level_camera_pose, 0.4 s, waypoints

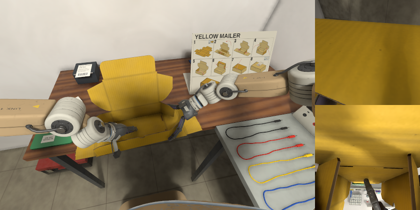R 32 527 341, -77 61 -19, 24 0 -97, 126, tips 0 -83 140, 0 81 141. L -129 533 296, 23 85 47, -91 36 -20, 0, tips 0 -25 138, 0 -31 156. Base. Camera 1407, 0 76 65, 100 0 0
R508632335423561481524500403126t500500500i500500500 L468633324523585547409536480000t500500500i500500500 B500500500

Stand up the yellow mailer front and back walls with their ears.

R509632333423561484520500402126t500512505i500477508 L463620322522586546408534482000t500495494i500509500
